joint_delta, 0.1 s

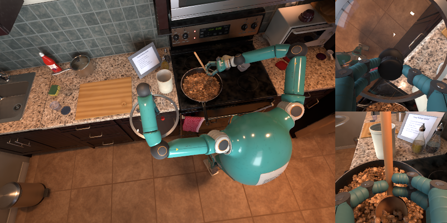R joints 141 57 -127 103 -132 -12 -22, 571 27 158, 36 81 -46, 91 -41 0, 4, tips 0 -13 130, 12 9 131, -12 9 131. L joints 154 108 -108 90 -72 116 35, 377 500 243, -1 -1 -100, 93 37 -1, 33, tips 0 26 145, 12 -24 146, -12 -24 146. Torso joints 437. Base. Camera -84 507 1124, 43 -9 -90, -37 -93 -8

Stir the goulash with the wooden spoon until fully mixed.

R499501501501500500499496t500517487i500486491m500485490 L501498502498501503501485t500470488i500524490m500524491 B500500500
